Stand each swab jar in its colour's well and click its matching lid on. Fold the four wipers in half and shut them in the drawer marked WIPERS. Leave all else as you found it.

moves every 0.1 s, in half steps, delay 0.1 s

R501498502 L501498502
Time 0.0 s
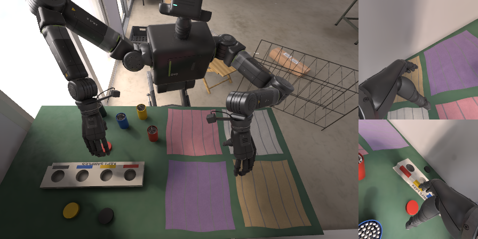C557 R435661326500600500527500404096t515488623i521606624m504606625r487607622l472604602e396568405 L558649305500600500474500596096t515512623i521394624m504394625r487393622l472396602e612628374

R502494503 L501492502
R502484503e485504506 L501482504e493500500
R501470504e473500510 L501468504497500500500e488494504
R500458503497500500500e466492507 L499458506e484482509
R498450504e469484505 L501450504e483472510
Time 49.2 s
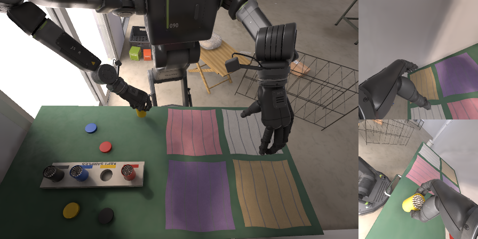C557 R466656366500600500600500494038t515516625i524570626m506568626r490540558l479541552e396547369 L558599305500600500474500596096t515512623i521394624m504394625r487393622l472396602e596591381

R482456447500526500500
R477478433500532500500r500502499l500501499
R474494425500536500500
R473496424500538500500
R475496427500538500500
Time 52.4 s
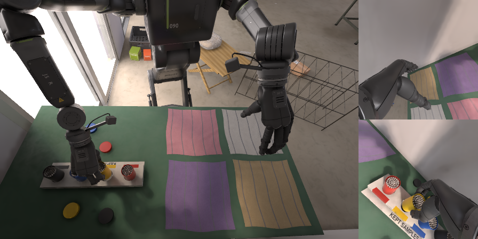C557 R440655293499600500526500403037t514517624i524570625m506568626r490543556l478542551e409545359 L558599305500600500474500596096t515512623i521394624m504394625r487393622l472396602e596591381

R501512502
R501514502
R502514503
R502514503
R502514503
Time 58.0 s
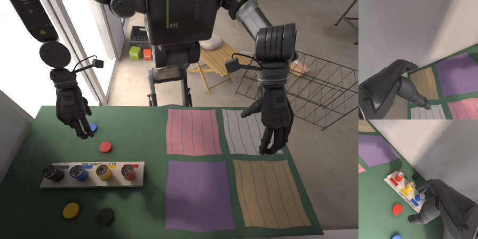C557 R431628325500600500526500403076t515502625i524592625m506592625r490540566l478539559e399519390 L558600305500600500474500596096t515512623i521394624m504394625r487393622l472396602e595592381

R502550503e482562503 L501550502e487566495
R501556502501500502500e478570501 L501558502e488570497
R501550502e484564502 L503552500500500500500e491564494
R501544502e491554504 L501546502e491558491
R504542502e495550503 L502542503e493556490
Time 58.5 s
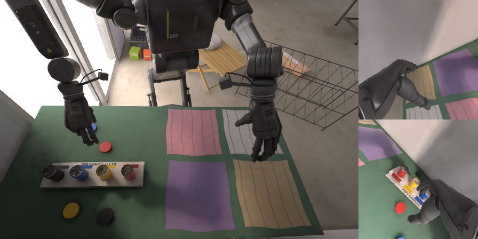C557 R431641325499600500526501403076t515502625i524592625m506592625r490540566l478539559e394534391 L558613305500600500474500596096t515512623i521394624m504394625r487393622l472396602e593608380

R502546503e491556501 L502548503e493560490
R501544502e491554504 L501546502e493558490
R501544502e491552504 L501544502502500499500e492556489
R501542502e492552503 L501542502e492556489
R501542502e491554504 L501542502e495556489
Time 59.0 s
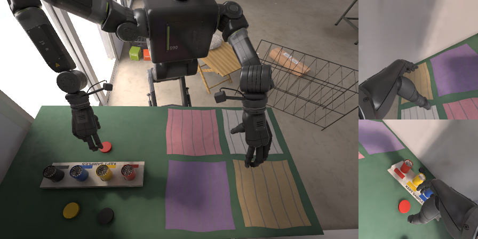C557 R431653325499600500526500403076t515502625i524592625m506592625r490540566l478539559e393548391 L558625305500600501474499596096t515512623i521394624m504394625r487393622l472396602e591623378

R501540502e490554507 L502542503e495558489
R502540503e491554509 L501540504e493560487
R502534503e495546511 L501532504498500501500e491558484
R501524504e502534513 L502522503e489548481
Re499522513 L502508503e488530487
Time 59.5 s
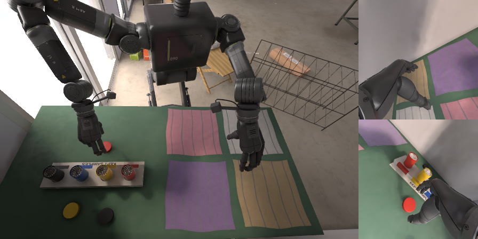C557 R431663325500600500526500403076t515502625i524592625m506592625r490540566l478539559e390561393 L558636305500600501474499596096t515512623i521394624m504394625r487393622l472396602e590638375

L501498504e490512493
hold
hold
hold
R502502499i499499500m500499500
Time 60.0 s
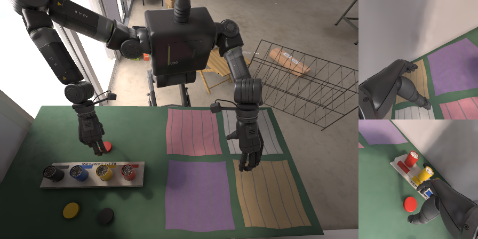C557 R431665325500600500526500403076t515502625i524592625m506592625r490540566l478539559e391563395 L558636306500600500474500596096t515512623i521394624m504394625r487393622l472396602e588641373

R501504502t500501500
R501508502499500498500t500506500i500497500m500497500r500500499 L501500502
R501512502t500501500i501500500m500499500r499500500
R501518502t500505500i500497500m500497500r500500499
R503522500t500499500i499500500m500499500r500500501
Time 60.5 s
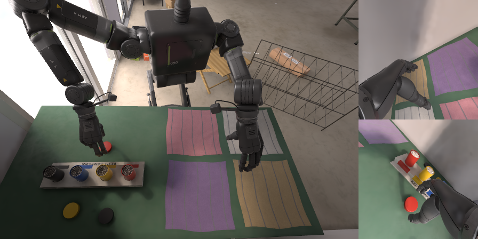C557 R431667325500600500526500403071t515505625i524590625m506590625r490540566l478539559e389566395 L558637305500600501474499596096t515512623i521394624m504394625r487393622l472396602e588642373

R503524500t500505500i499497500m500497500r500500499
R503524500t500498500i501500500m500501500r500500501
R501520502t500498500i501500500m500501500
R501516502i500501500
R501510502
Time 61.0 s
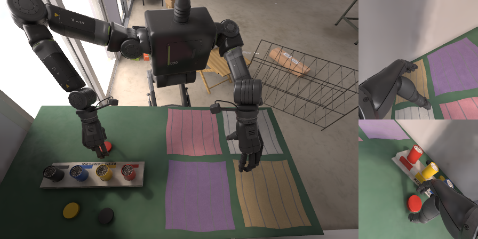C557 R431673324500600500526500403069t515505625i524589625m506589625r490540566l478539559e384574393 L558637305500600501474499596096t515512623i521394624m504394625r487393622l472396602e588642373

R501506502
hold
hold
hold
Rt500503500i500495500m500495500
hold
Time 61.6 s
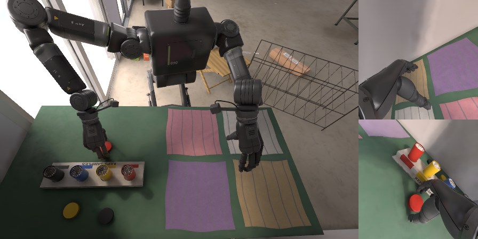C557 R431674324500600500526500403070t515504625i523589625m506589625r490540567l478539559e383577393 L558637305500600501474499596096t515512623i521394624m504394625r487393622l472396602e588642373

Rt500503500i500495500m500495500
Rt500503500i500495500m500495500
Rt500503500i500495500m500495500
Rt500503500i500495500m500495500
Rt500503500i500495500m500495500
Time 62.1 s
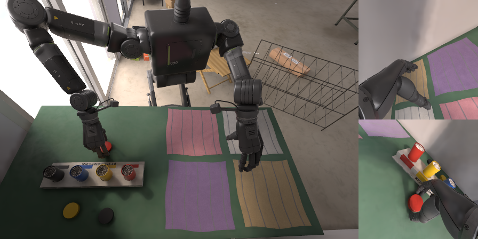C557 R431674324500600500526500403056t515509625i523580625m506580625r490540567l478539559e383576393 L558637305500600501474499596096t515512623i521394624m504394625r487393622l472396602e588642373

Rt500504500i500495500m500495500
Rt500504500i500495500m500495500
Rt500504500i500495500m500495500
Rt499500500i500495500m500495500
Rt500505499i500498499m500498499r500500499
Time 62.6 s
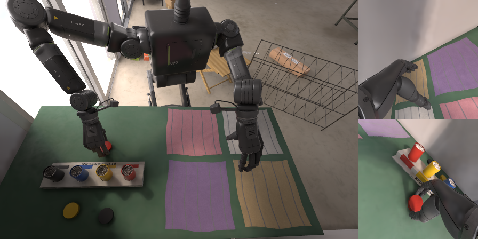C557 R431674324500600500526500403046t515513625i524573626m506573625r490540567l478539559e383576393 L558637305500600501474499596096t515512623i521394624m504394625r487393622l472396602e588642373

Rt501517497i499494498m500495498r500500497l501501498
Rt502529494i499490497m500490496
Rt502529494i499487497m500487496r500500497l501501497
Rt502529494i499484497m500485496r500500497
Rr500500497l500500498
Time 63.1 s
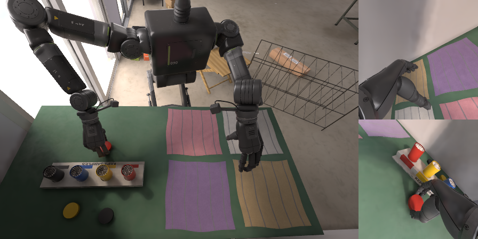C557 R431674324500600500526500403042t515516624i524572625m506573625r490540563l479540556e383576393 L558637305500600501474499596096t515512623i521394624m504394625r487393622l472396602e588642373

Rt502529493r500500497l500500498
Rr500500497l500500498
R501496502
R501492502r500501497l500501498
R501484502
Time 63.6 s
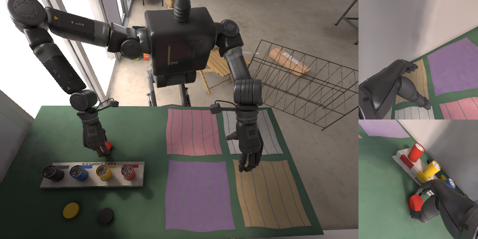C557 R431674324500600500526500403042t515515624i525571625m506572625r490540559l479540553e383576393 L558637305500600501474499596096t515512623i521394624m504394625r487393622l472396602e588642373

R501470502
R502456503t503529493m499486495r500501499l500501499
R502440503
R502426503
R503414500r499501499
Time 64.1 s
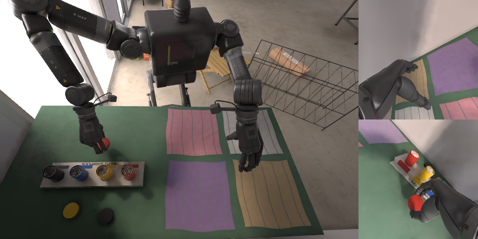C557 R431665324500600500526500403042t516515624i525571625m506572625r490542557l478542551e388567395 L558637305500600501474499596096t515512623i521394624m504394625r487393622l472396602e588642373

R503412498
R511430492
R517456486498502501500e563454492
R518474484e513490498
R516478484500502500500e488506504
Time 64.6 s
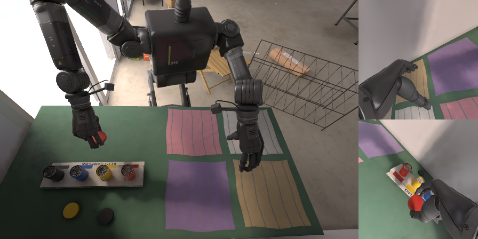C557 R434649322499600499525499403042t516515624i524571625m506572625r489542556l478542551e412543396 L558637305500600501473499596096t515512623i521394624m504394625r487393622l472396602e588641373

R520476486
R538482470502502499500e488514484
R558490454502504499500e492522454
R570496440500506500500e488534435
R571496434497506500500e478546432
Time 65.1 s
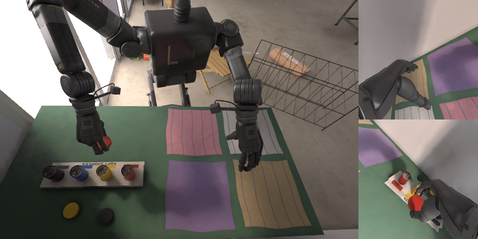C557 R442645314500600501523501403042t516515624i524571625m506572625r489542556l478542551e410546392 L558637305500600500474499596096t515512623i521394624m504394625r487393622l472396602e588642373

R570496436497506500500e480554428
R568496437499506498500e491556425
R564498442500506500500e503548429
R559502448e511544433
R543516464e506542447
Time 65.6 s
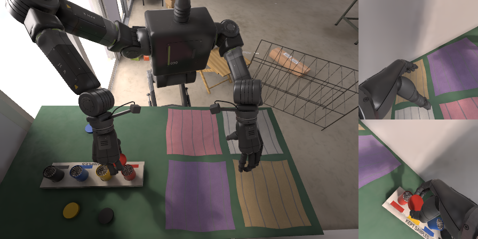C557 R459645298500600501518501402042t516515624i524571625m506572625r489542556l478542551e407558374 L557637305500600501474499596096t515512623i521394624m504394625r487393622l472396602e588642373

R523530484499502498500e493542463
R508530497e491534477
R501520502
R501510504
R502502503
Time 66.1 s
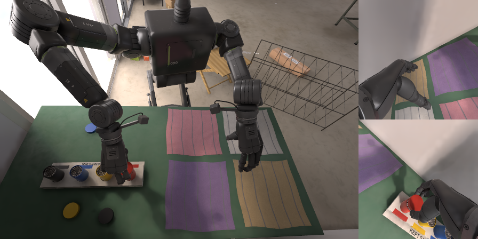C557 R463652294500600500517500401042t516515624i524571625m506572625r489542556l478542551e407566366 L557637305500600501474499596096t515512623i521394624m504394625r487393622l472396602e588642373

hold
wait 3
R502498503
R502500503
R502502503
R502504503
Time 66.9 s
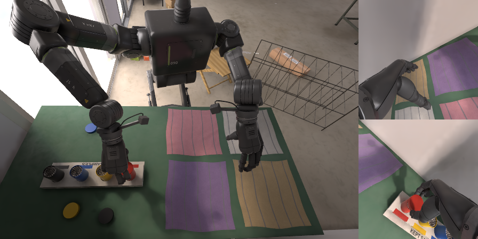C557 R463652294500600500517500401042t516515624i524571625m506572625r489542556l478542551e407566365 L558637305500600501474499596096t515512623i521394624m504394625r487393622l472396602e588642373

R502506503
R501508502
R501510502
R501510502
R501508504
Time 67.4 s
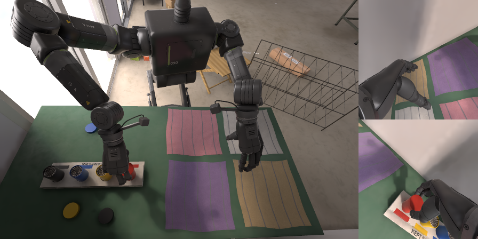C557 R463654294500600500517500401042t516515624i524571625m506572625r489542556l478542551e407567364 L558637305500600501474499596096t515512623i521394624m504394625r487393622l472396602e588642373

R501504504
R500502503498500501500
R501502502t503529493i497485496m500486495r500501500
hold
hold
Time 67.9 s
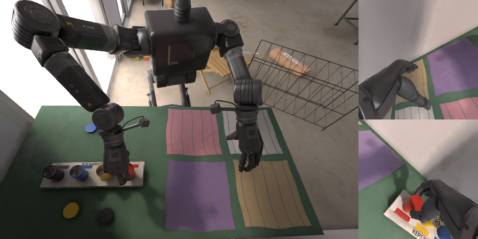C557 R463656294500600500517500402042t516515624i524572625m506572625r490542556l478542551e407568364 L558637305500600501474499596096t515512623i521394624m504394625r487393622l472396602e588642373

hold
R501498502
hold
R501500502
hold
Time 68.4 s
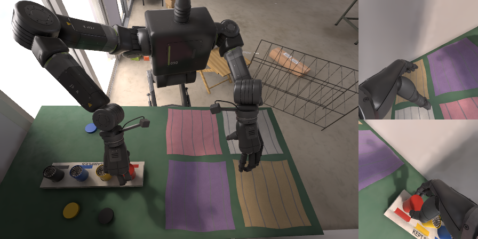C557 R463657294500600499517499402042t517515624i523572625m506572625r490543556l478542551e407568363 L558637305500600501474499596096t515512623i521394624m504394625r487393622l472396602e588642373

R501504502
R501506502
R500506503
R500508503
Rt501530493
hold
R501508504
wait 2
